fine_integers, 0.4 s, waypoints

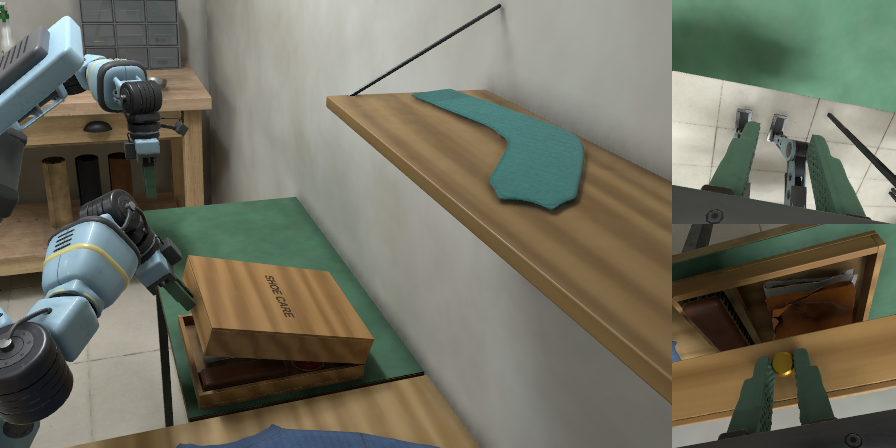R 477 -270 149, 55 0 -84, 0 100 0, 18. L 459 137 185, 1 -18 -98, 1 -98 18, 40. Base. Camera 352 -1276 799, 33 83 -44, 94 -34 6
47662,-27042,14867,-19,25629,-50,1794,45851,13663,18457,29612,189,151,3982,0,0,0

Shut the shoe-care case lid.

46403,-27141,11121,-34,25955,-89,1288,45846,13666,18440,29614,189,153,3982,51,2,2
